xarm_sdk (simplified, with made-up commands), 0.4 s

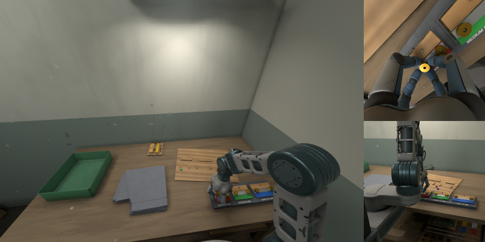R 372 -96 59, 0 0 -100, -100 5 0, 26, tips 0 -22 157, 24 0 157, 0 23 158, -23 0 157. Base. Camera 29 152 770, 85 -10 -52, -12 -99 0
arm.set_servo_cartesian([372.0, -95.7, 58.8, -179.8, 0.1, -93.2])
arm.set_gripper_position(138)
arm.move_thumb(0.0, -22.3, 157.4)
arm.move_index(23.6, 0.0, 157.1)
arm.move_middle(0.0, 22.8, 157.6)
arm.move_ring(-23.2, 0.0, 157.1)
base.move(0.0, 0.0, 0.0)

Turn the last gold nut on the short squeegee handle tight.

arm.set_servo_cartesian([372.1, -95.8, 58.8, -179.8, 0.1, -114.8])
arm.set_gripper_position(86)
arm.move_thumb(0.0, -17.8, 157.5)
arm.move_index(17.7, 0.0, 157.1)
arm.move_middle(0.0, 19.6, 157.4)
arm.move_ring(-17.3, 0.0, 157.2)
